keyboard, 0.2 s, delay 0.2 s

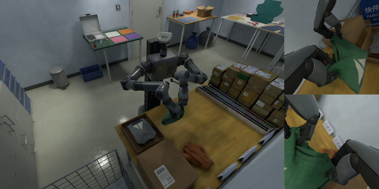R 225 819 665, 1 100 0, 90 -1 -43, 1, tips 15 31 123, 24 49 124, 6 48 125, -13 48 121. L 290 820 780, 0 100 0, 1 0 100, 2, tips 18 -41 123, 25 -64 124, 6 -56 126, -13 -54 121. Base. Camera 1103, 0 68 73, 100 0 0

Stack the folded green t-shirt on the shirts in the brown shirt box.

R> x1 L> x2 B 0 0 -6.5
